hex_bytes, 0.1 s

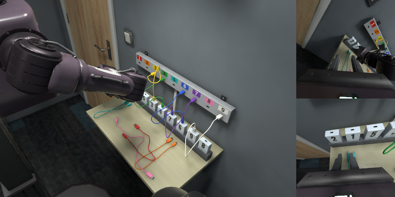R -141 721 914, 43 78 45, 64 9 -76, 23. L -343 637 904, 78 50 36, 62 -66 -42, 36. Base. Camera 796, 0 63 77, 100 0 0

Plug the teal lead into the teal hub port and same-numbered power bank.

7C98028247AF7FE7C8CAD7FD8047FC800800800AB8800800800
